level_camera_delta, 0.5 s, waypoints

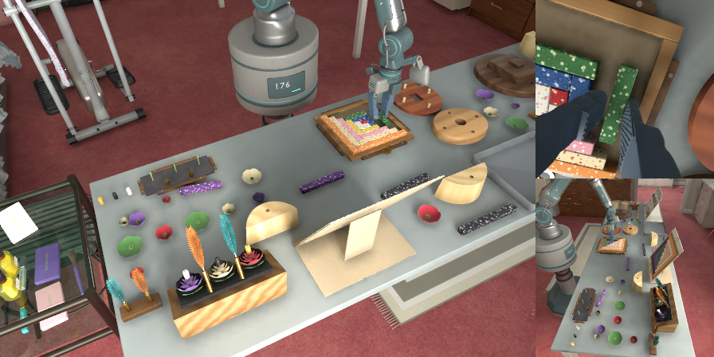R 339 832 1066, 1 100 -1, 91 0 41, 23. Base. Camera 860, -3 73 69, 100 5 0

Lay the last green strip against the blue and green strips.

R477498489500500500500
